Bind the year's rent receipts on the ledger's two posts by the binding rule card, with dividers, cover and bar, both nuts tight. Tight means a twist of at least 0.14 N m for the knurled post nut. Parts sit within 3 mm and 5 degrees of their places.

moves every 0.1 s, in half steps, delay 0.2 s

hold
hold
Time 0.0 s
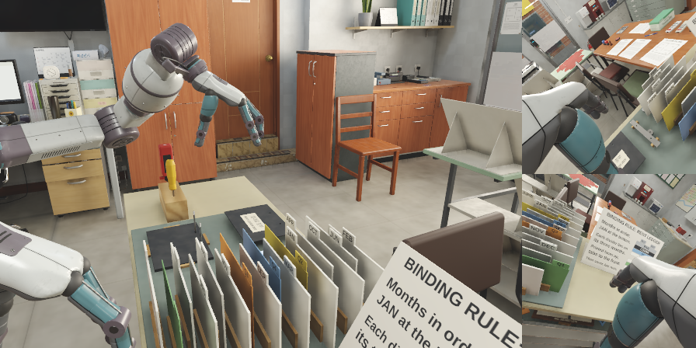C521 R443581329500600500600500506119t521486652i530630654m506630655e370590244 L478562477501600500400501494119t522514652i530370654m506370654e382569544

Ri501500500m501500500
Ri503500500m502500500
Rm503500500
Ri503501500
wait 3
Ri500497501
Rt500503501i500494501m500496500e496492496 Lt500497501i500503501m500504500
R500500500500498500500t500507501i500491501m500493500 L500500500500498500500t500493501i500507501m500507500
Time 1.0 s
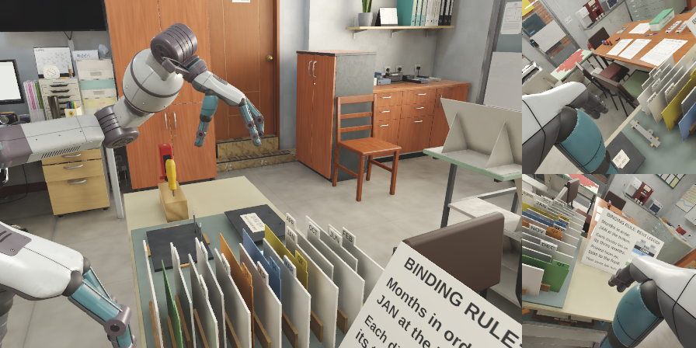C521 R443581329500600500600500506119t521486652i534630654m509630655e370590244 L478562477501600500400501494119t522514652i530370654m506370654e382569544

Rt500510501i500490500m500490500e493488493 Lt500490501i500510501m500510500
Rt500511501i500490500m500489500 Lt500489500i500511500m500511500
Rt500510500i500490500m500489500 Lt500490500i500510500m500511500
Rt500511500i500489500m500489500 Lt499490500i500510500m500511500
Rt500511500i500489500m500489500 Lt500489500i500510500m500511500
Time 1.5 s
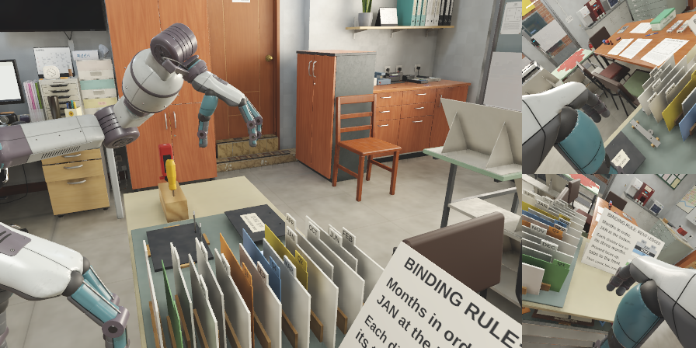C521 R443581329500600500600500507099t521498653i534616655m509618654e368588243 L478562477501600500400501493099t522502653i530383655m506382654e383569544

Rt500511500i500489500m500489500 Lt500488500i500511500m500511500
R500496500t500511500i500489500m500489500 L500496500t500488500i500511500m500511500
R500488500t500510500i500489500m500489500e497486500 L500488500t500489500i500511500m500511500e507502493
R500476500t500509500i500489500m500489500e494472497 L499476499t500490500i500511500m500512500e508500488
R499466499t500509500i500489500m500488500e493462499 L499466499t500491500i500511500m500512500e507490487
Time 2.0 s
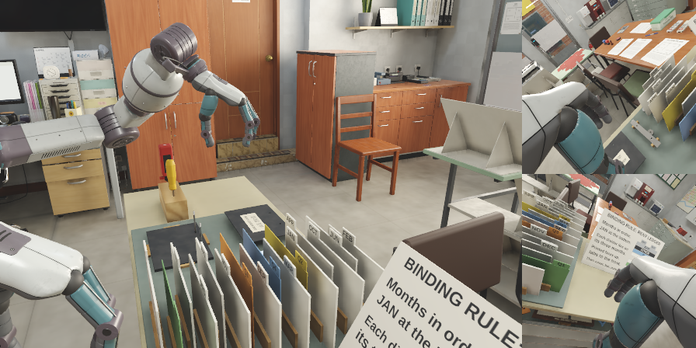C521 R443580329500600500600500507065t521514653i534598655m509601655e368588243 L478561477501600500400501493066t521485653i530399655m506399654e383569544

R497462500t500509500i500489500m500488500e493458499 L499460501t500491500i500511500m500511500e505480488
R500454500t500510500i500489500m500489500e494450500 L499452501t500491500i500511500m500511500e505472488
R500446500t500510500i500489500m500489500e497448500 L500444500501500499500t500491500i500511500m500511500e508466486
R500436500t500511500i500494500m500495500e503446503 L500438500t500490500i500506500m500505500e509462484
R500440500t500511500i500495500m500495500e501448501 L500440500t500494500e508460486
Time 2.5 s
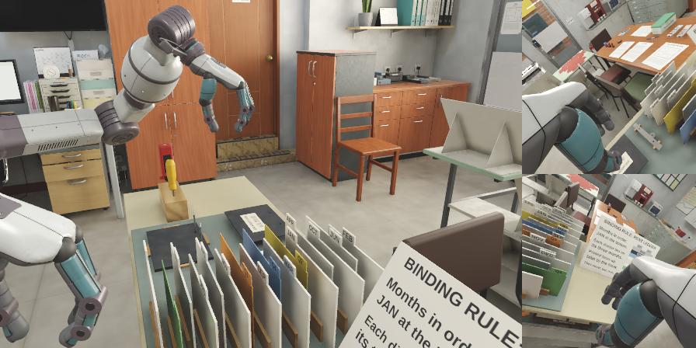C521 R443570329500600500600500507034t521528654i534581655m509583655e367578243 L478551477501600500400501493035t521471653i530416655m506417655e385565541

R500448500500500497500t500502499i500497499m500498499e497452500 L499450499t500494498i500507498m500503499e505462488
R500458500t501508497i499493498m500492498e494458500 L500456500t501486496i500513496m500508498e503464491
R500460500t501516494i498490497m500488496e494458500 L500460500t499500500i500501500m500502500e500466494
R500456500t500500501i500501501m500500501e497456500 L500458500t500501502e501464493
R500460500t499497502m500503501e497460500 L500460500t500499500i500499500m500500501e501466493
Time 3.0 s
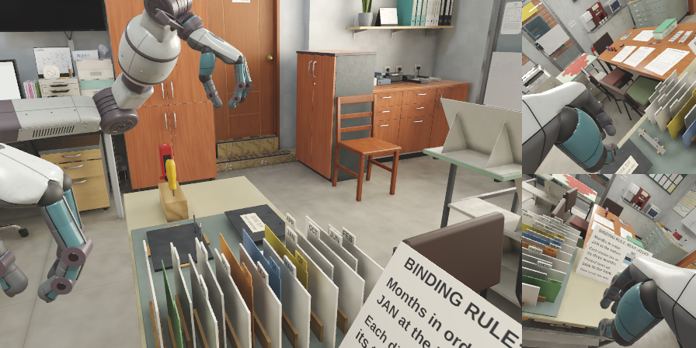C521 R443556329501600500600499507013t522540652i533572654m509574653e367565243 L478537477501600500400501493010t522457651i530430652m506425653e386555538

R500464500t500497502i501503501m500502501e496462502 L500462500t502486496i500509497m500505498e498468493
R500460500t500499501i500502500m500502501e494456500 L500458500t500501500i500498500m500499500e497464494
R500456500e494452500 L500456500t499505502e497460494
R499456499e493454499 L499456499e497460494
R499458499e492456500 L499458499m500499501e495462493
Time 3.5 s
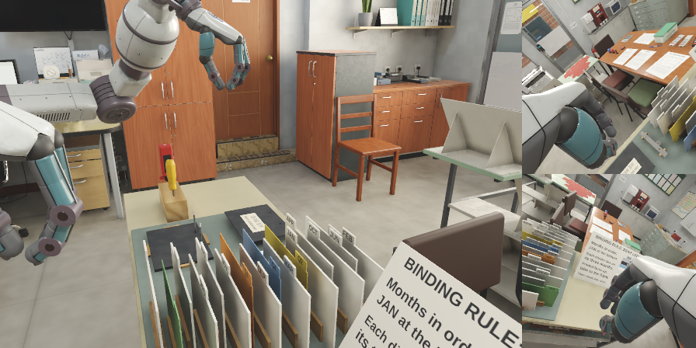C521 R443546329501600500600499507011t522542653i533573654m509574654e367555243 L478526477501600500400501493008t522455651i530428653m506425653e386546536

R500454500e492450500 L500454500e495458493
R500452500e492448500 L500450500500500497500e494456492
R499452501e489446500 L500450500e493456493
R497450500e489444500 L497448500e493452490
R499450499e486446501 L497450500e491452492
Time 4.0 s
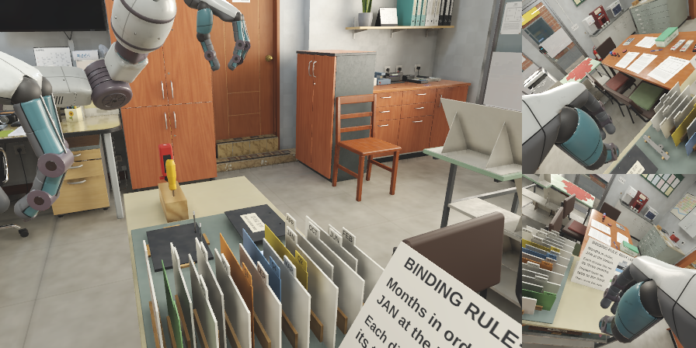C521 R443534329501600500600499507013t522541653i533574654m509575655e365542244 L478514477502600500400502493018t521461653i530423654m506423655e385535534

R499452499500500497500e486446501 L497454500e490452490
R500458500e483448501 L500458500e487454491
R500458500500500500500e483446501 L500458500e487454488
R500456500e483446503 L500456500e485454486
R500460500e480446504 L500460500e485456484
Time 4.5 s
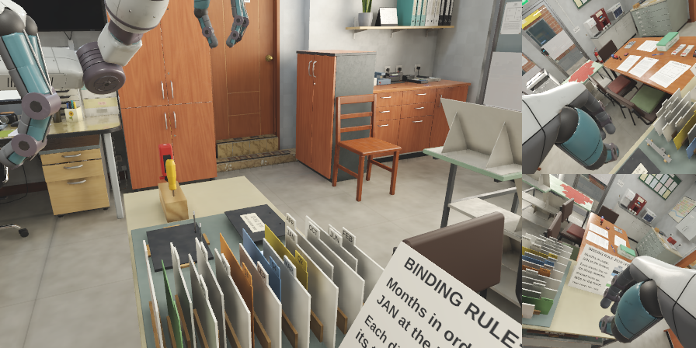C521 R442522329502600500600498507013t522541653i533574654m509575655e362528244 L477502477502600500400502493018t521461653i530423654m506423655e383523531

R500468500e477450504 L501468499e481460482
R500478500e475454504 L503480500e478464482
R503490500501500501500e482468505 L504492501500500503500e485480484
R504502501500500503500e492486503 L506508500e497500486
R504510501 L506518500500500503500e503512491
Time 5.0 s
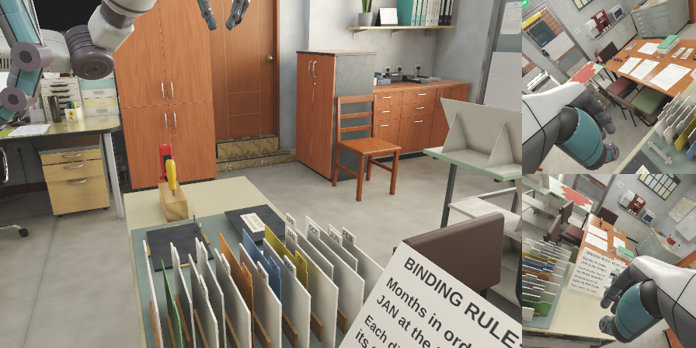C521 R442513329502600500600498507013t522541653i533574654m509575655e357515245 L478493477502600500400502493018t521461653i530423654m506423655e378512527

R504500501 L506504500
hold
hold
hold
B504499499
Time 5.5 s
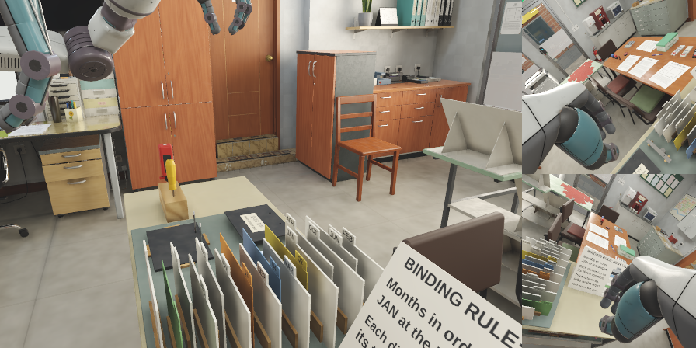C521 R444515329500600500600500507013t522541653i533574654m509575655e355513245 L479496477500600500400500493018t521461653i530423654m506423655e378513525

B516495498
B531489496
B543485495
B548483494
B545485495
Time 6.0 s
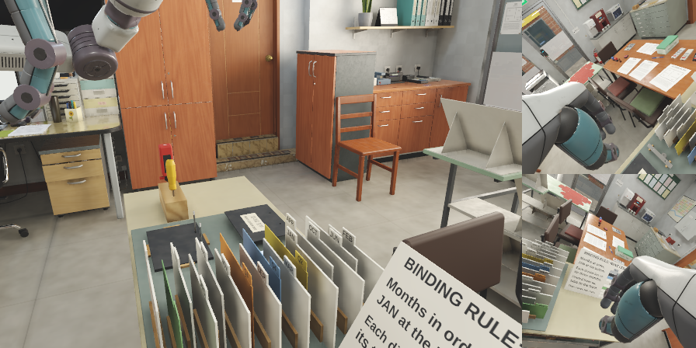C521 R449513327501600500600499506013t522541653i533574654m509575655e360513243 L485494474502600499400501494018t521461653i530423654m506423655e384512523

B533489496
B515495498
hold
hold
hold
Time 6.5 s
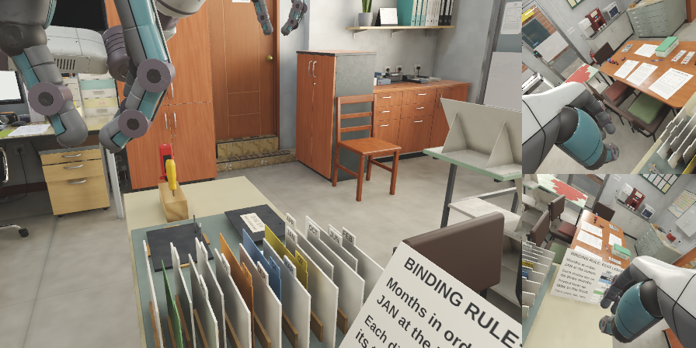C521 R469516318499600501600501505013t522541653i533574654m509575655e377513236 L508497464499600500400499495018t521461653i530423654m506423655e406512516

hold
hold
hold
hold
hold
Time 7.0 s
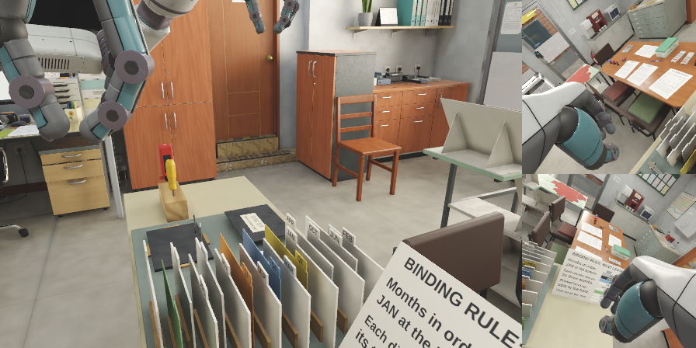C521 R467515319500600500600500505013t522541653i533574654m509575655e376513237 L505496465500600500400500495018t521461653i530423654m506423655e405513516

hold
hold
hold
L506518500503504503500
L500542506506512508500e490504510
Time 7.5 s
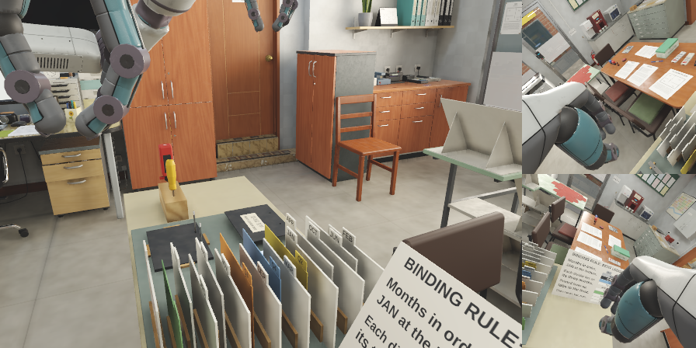C521 R466514319501600500600499505013t522541653i533574654m509575655e377513237 L504495466501600500400501495018t521461653i530423654m506423655e405512516

L496578513510522515500e482508522
L491610522514530521500e476512529
L487646529515538525500e467520535
L482670540514544529500e459520541
L468690552510548534500e454520544
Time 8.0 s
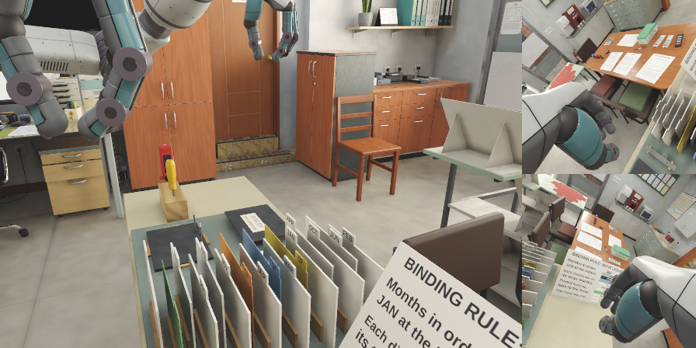C521 R466514319500600500600500505013t522541653i533574654m509575655e377513237 L503514469489599510401488512018t521461653i530423654m506423655e402514520

R500500500 L451702564506550535500e448522547
L436702572501548534500e444522549
L424698579497544533500e442520547
L415688582491538530500e442518545
L411670581490532526500e444514540
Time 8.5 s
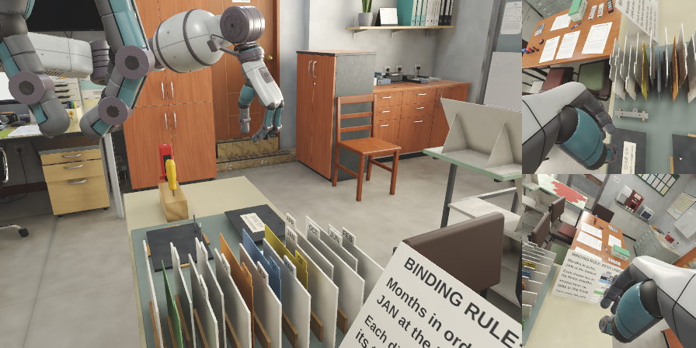C521 R466514319501600500600499505013t522541653i533574654m509575655e377513236 L491563484469591526423460549018t521461653i530423654m506423655e390519531

L415644574488526522500e448510536
L422620564489520517500e457508529
L437590551492514512500e465506523
L457556534493508507500e475502515
L477528516496504504500
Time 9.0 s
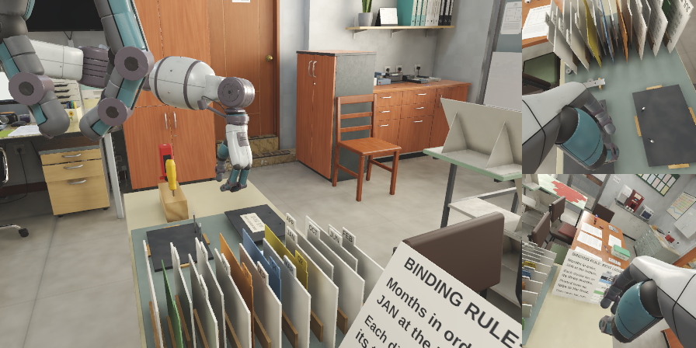C521 R466514319500600500600500505013t522541653i533574654m509575655e377513237 L470601503458586529447451569018t521461653i530423654m506423655e377523540

hold
hold
hold
hold
hold
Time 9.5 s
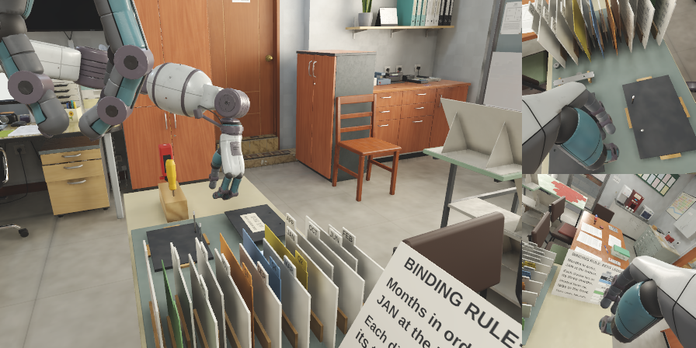C521 R466514319500600500600500505013t522541653i533574654m509575655e377513237 L465607506457586528450451572018t521461653i530423654m506423655e374523542

R500500503501500501500
R502504510506500503500
R502508518510500504500
R502512524513500507500e503504503
R503514530517500508500e504502504
R503514538523500510500e507504504
R503516547527500512500e509508505 L499502501
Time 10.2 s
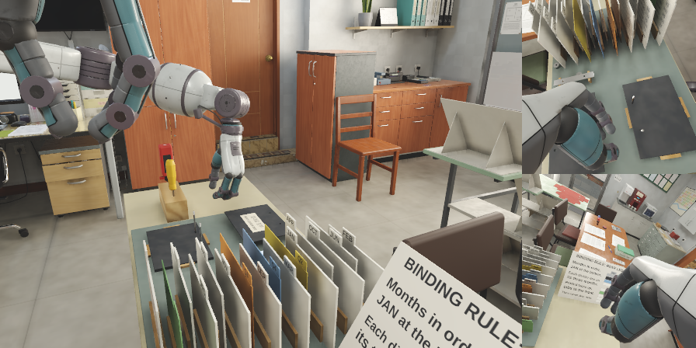C521 R466515322497600506600502505013t522541653i533574654m509575655e378514237 L465607506457586528450451572018t521461653i530423654m506423655e374524542

R504514555532502516500e512510508
R502512559535504518500e510510510
R501514564539504523500e512512511
R501510569543506524500e510514510
R504504572548508528500e513516512
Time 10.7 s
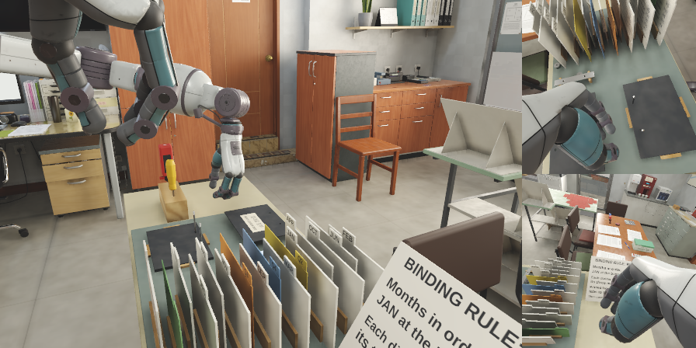C521 R466519336485594530599514506013t522541653i533574654m509575655e380516239 L466606506457586528450451572018t521461653i530423654m506423655e374523542

R504500575549510532500e515518514
R507494575554514536500e515518514
R510484575555516540500e513520515
R515478572558518546500e515520516
R522472564560520550500e516522518
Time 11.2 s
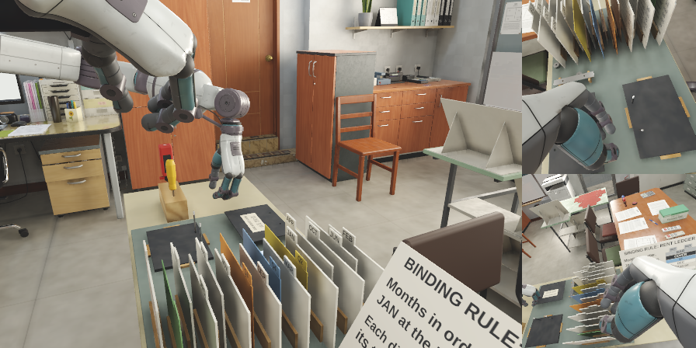C521 R466518356467568566593537509013t522541653i533574654m509575655e384519243 L465607506457586528450451572018t521461653i530423654m506423655e374524542

R533472558560522556500e515526519
R543464551560524561500e518526522
R554460542562526566500e516522521
R566470531562526571500e515528522
R580476520562528574500e516528523
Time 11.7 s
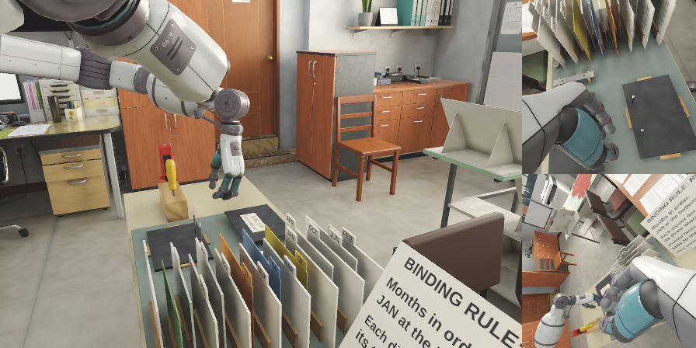C521 R473507373463508593570568522013t522541653i533574654m509575655e389525248 L466606506457586528450451571018t521461653i530423654m506423655e374523542

R594480508561530578500e515528525
R603496495560530583500e515530525
R606510489560526585500e515528525
R600520489558524584500e515524525
R581528504556518584500e515520525
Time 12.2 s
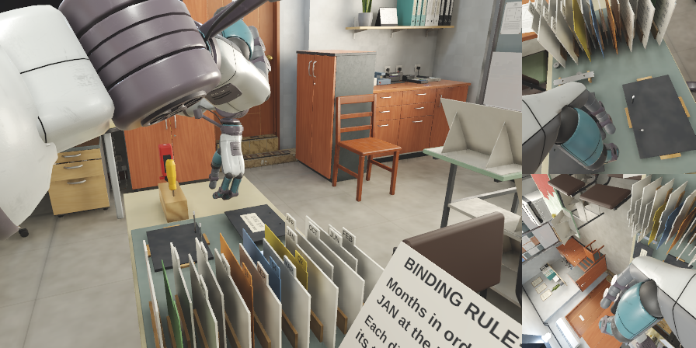C521 R496499377502446584525582552013t522541653i533574654m509575655e394531255 L465607506457586528450451572018t521461653i530423654m506423655e374524542

R552526524551510580500e515512522
R526526546547502576500e518502519
R511524559542498575500e519496518
R516530559541500579500e522492520
R541538544543508586500e527488527
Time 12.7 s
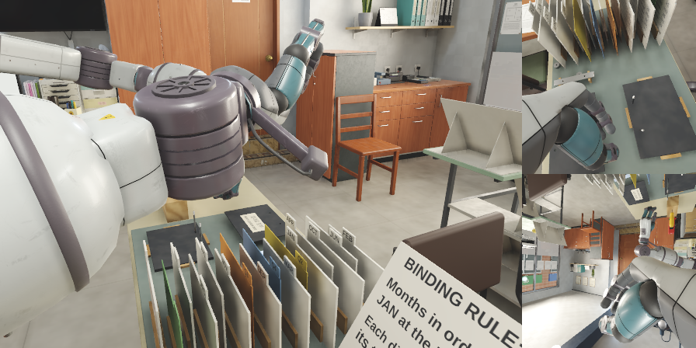C521 R516504379557436552481551584013t522541653i533574654m509575655e398535261 L466607506457586528450451572018t521461653i530423654m506423655e374524542

R573550521542518593500e532484533
R592560501540524595500
R590566488537528592500
R580566484537532589500
R563566485536534585500e531480534
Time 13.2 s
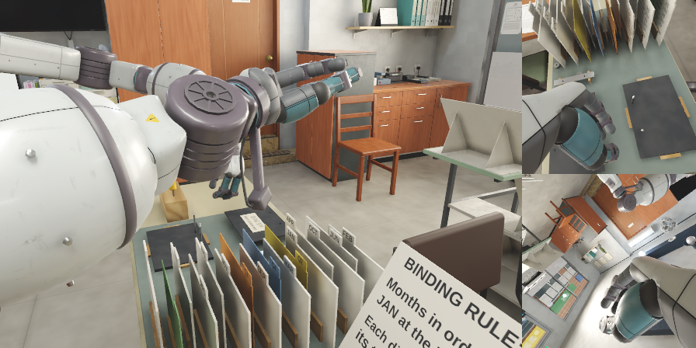C521 R531517387594482527471495596013t522541653i533574654m509575655e406533269 L465607506457586528450451572018t521461653i530423654m506423655e374524542

R545570490536534582500e530480536
R532566492535534576500e528480534
R520562496534534572500e525480534
R510562501529534568500e527482536
R499560507525534564500e525482537
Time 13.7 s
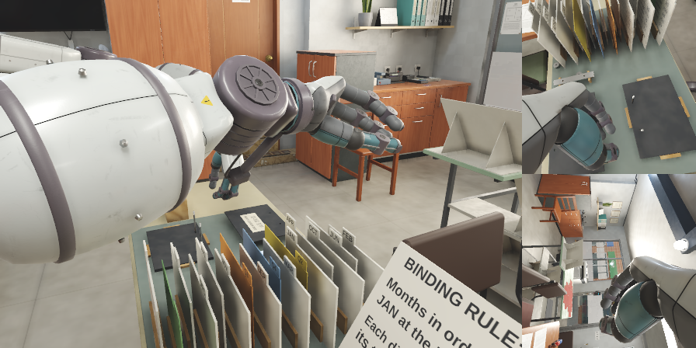C521 R546538384587549506517458589013t522541653i533574654m509575655e413527278 L465607506457586528450451571018t521461653i530423654m506423655e374524542

R492556512521532560500e525482537
R485550516516530553500e523482537
R479550519513530548500e521486539
R478546521510528542500e520488537
R477540519507526539500e518488536
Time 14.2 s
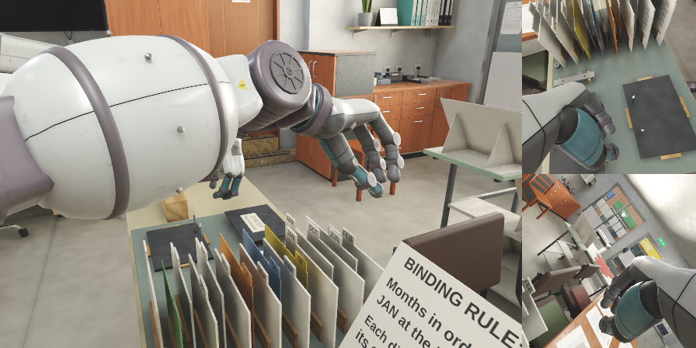C521 R544555386549587502563463568013t522541653i533574654m509575655e420523287 L465607506457586528450451572018t521461653i530423654m506423655e374524542

R477540516504524537500e517490535
R478530518503522530500e515490531
R481522515501518525500e512488528
R479520514501516523500e509492525
R483516509501514520500e508492521
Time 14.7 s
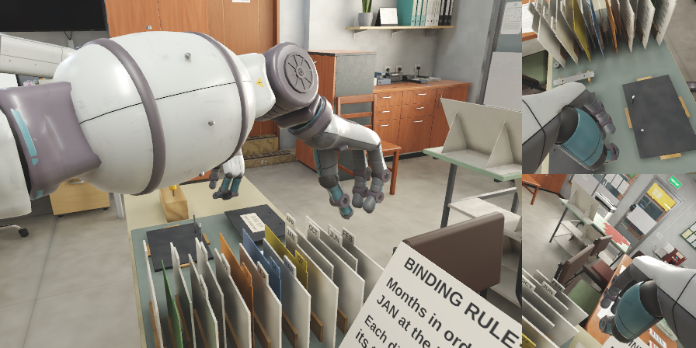C521 R536566390517599501586485549013t522541653i533574654m509575655e424521296 L466607506457586528450451572018t521461653i530423654m506423655e374524542

R485514508501512514500e506494517
R489512506499508510500e505496513
R493504505500506506500
hold
hold
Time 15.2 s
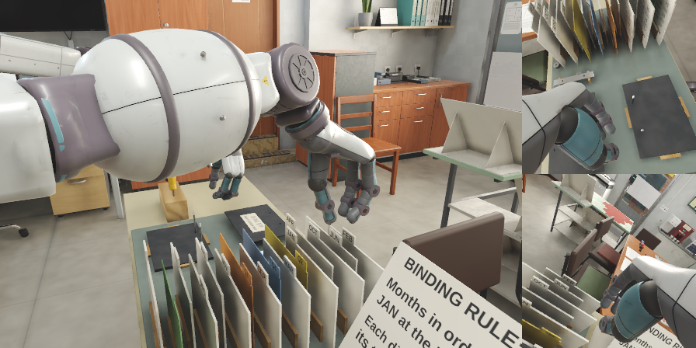C521 R531571393502600500592498539013t522541653i533574654m509575655e426519300 L465607506457586528450451572018t521461653i530423654m506423655e374523542

hold
hold
R500500500499500501500
R500510500
R497528500
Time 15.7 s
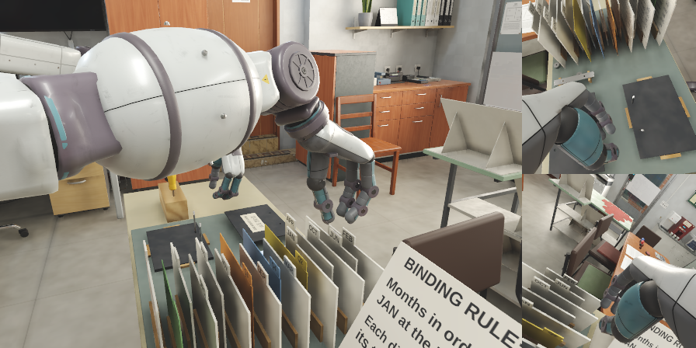C521 R531571393500600500593500538013t522541653i533574654m509575655e426519301 L465607506457586528450451572018t521461653i530423654m506423655e374523542

R494548500
R493558499
R493560499
R492562500e494526497
R492562500e494524500
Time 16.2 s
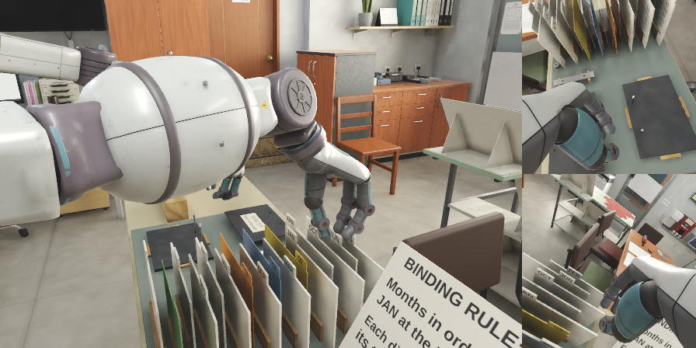C521 R530580393500600500593500538013t522541653i533574654m509575655e425523301 L465607506457586528450451572018t521461653i530423654m506423655e374524542

R494554500
R496538502
R496524502
hold
hold
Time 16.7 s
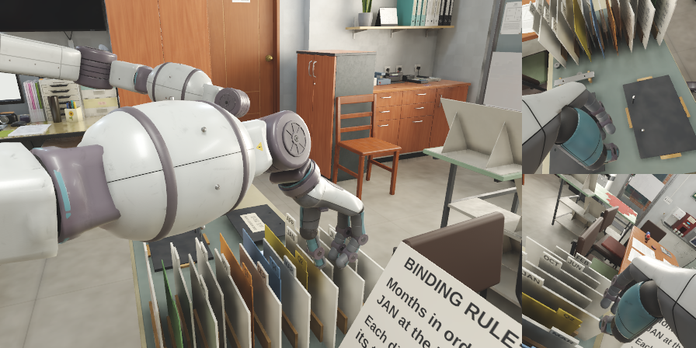C521 R528594393500600500593501538013t522541653i533574654m509575655e424529302 L465607506457586528450451572018t521461653i530423654m506423655e374523542

hold
R501518499
R501534499
R501546499
R500546500
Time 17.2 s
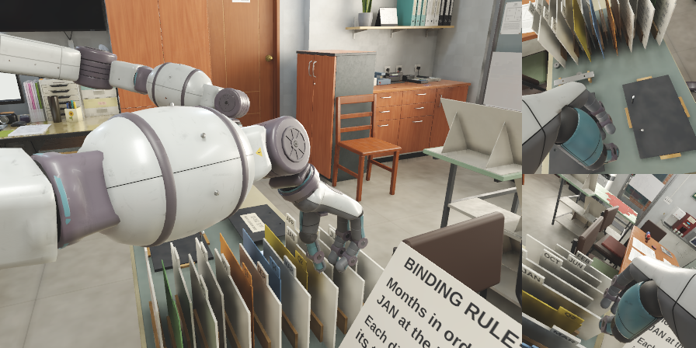C521 R528596393500600500593500538013t522541653i533574654m509575655e424530302 L465607506457586528450451572018t521461653i530423654m506423655e374523542

R500544500
R499538499e497514503
R499524499e499506501
R501508499
hold
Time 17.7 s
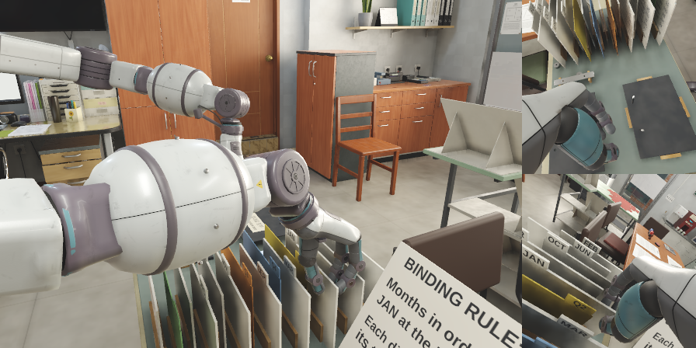C521 R528607393500600500593501538013t522541653i533574654m509575655e423536304 L465607506457586528450451572018t521461653i530423654m506423655e374524542

hold
hold
hold
hold
R500498500
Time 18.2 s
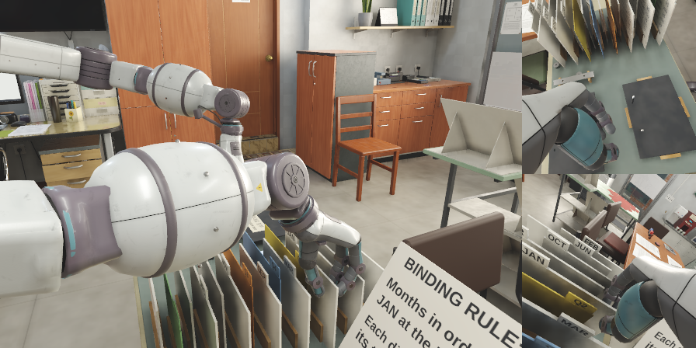C521 R528607393500600500593500538013t522541653i533574654m509575655e423536304 L465607506457586528450451572018t521461653i530423654m506423655e374524542

hold
hold
Rt500504500i500497500m500496500
Rt500505500i500496500m500495500
Rt500505500i500496500m500495500
Rt500505500i500495500m500495500
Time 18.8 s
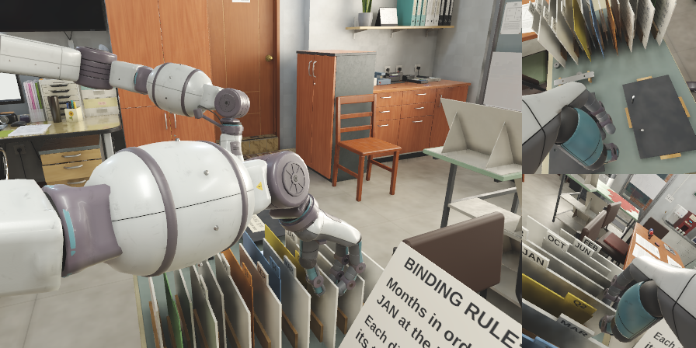C521 R529607393500600500593500538010t522543653i533573655m509574655e423536304 L465607506457586528450451572018t521461653i530423654m506423655e374524542

Rt500504500i500495500m500495500
Rt500502500i500495500m500494500
Rt500505498i500498499m500498498
Rt501516494i499494497m500494496
R501502501t503526490i498491496m499490494
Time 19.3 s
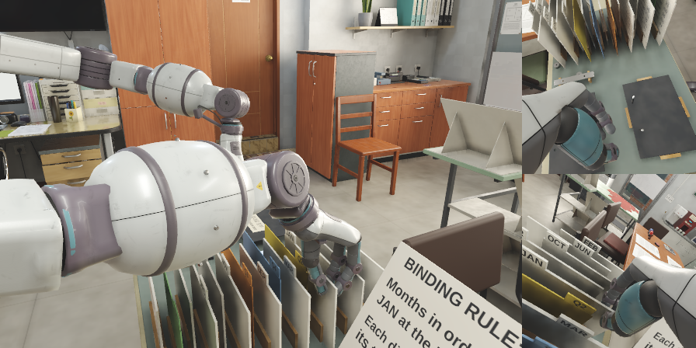C521 R529607393500600500593500538001t522546654i534568655m509567656e423536304 L465607506457586528450451572018t521461653i530423654m506423655e374524542

Rt503526489i497488495m499488494
hold
Rt503525490
Ri498487495m498487494
hold
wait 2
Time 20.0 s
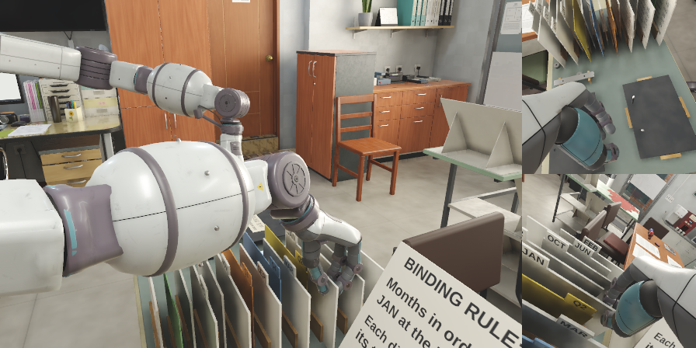C521 R529607393500600500593500538000t522549653i533568654m509568654e423536304 L465607506457586528450451572018t521461653i530423654m506423655e374524542

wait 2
R500486500
R500470500
R501450499
R500440500
R496428507e508464491
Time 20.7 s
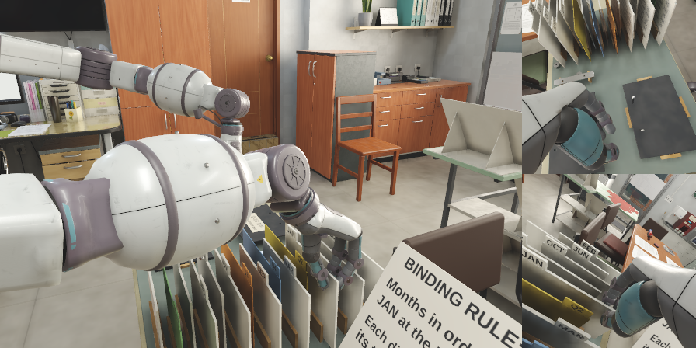C521 R529603393500600500593500538000t522549653i534568654m508567654e423535304 L466607506457586528450451572018t521461653i530423654m506423655e374524542

R494416519e511458494
R488406530e513456501
R485402540e513456509
R483394547e516450515
R479392549e515450516
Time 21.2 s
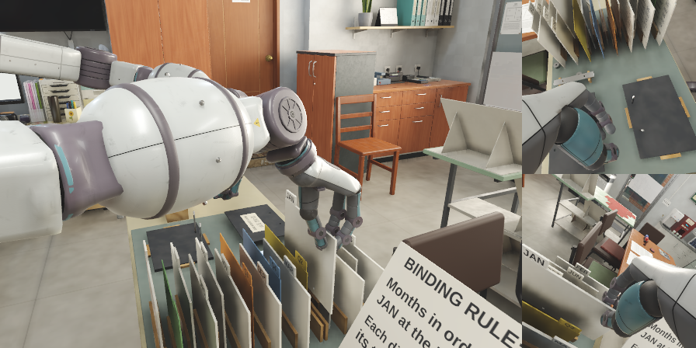C521 R527583397500600500593500538000t522549653i534568655m508567654e425526302 L465607506457586528450451572018t521461653i530423654m506423655e374524542

R464406551504500496500e507462501
R447422549507500487500
R421456544509500476500
R400490541513500468500
R388516538517500464500
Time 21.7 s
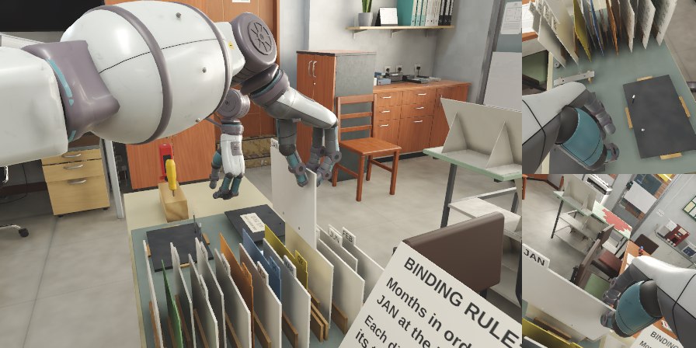C521 R518559410507600502592493537000t522549653i534568655m508567654e427516303 L466607506457586528450451572018t521461653i530423654m506423655e374524542

R387524537517498464500e464568453
R388530535516498463500e463574466
R390532537516498463500e461584477
R390540537516500463500e460598490 L500502500
R392542537516500463500e458602502
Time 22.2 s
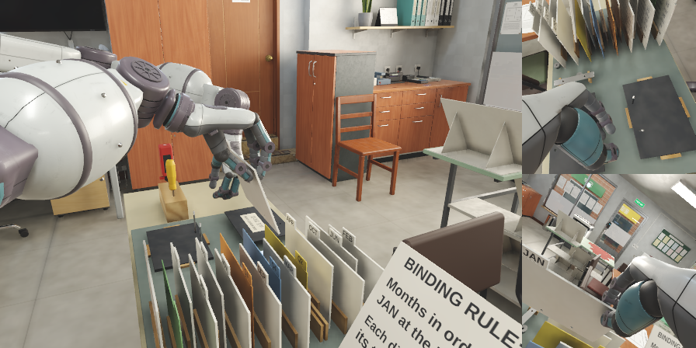C521 R491563420538591515584459534000t522549653i534568654m508567654e419530290 L466606506457586528450451572018t521461653i530423654m506423655e374523542

R397546538517500461500e454606509
R400548541515498460500e450606519
R401556542514498461500e446606526
R404560545514500461500e443604535
R410566547517500461500e442600542
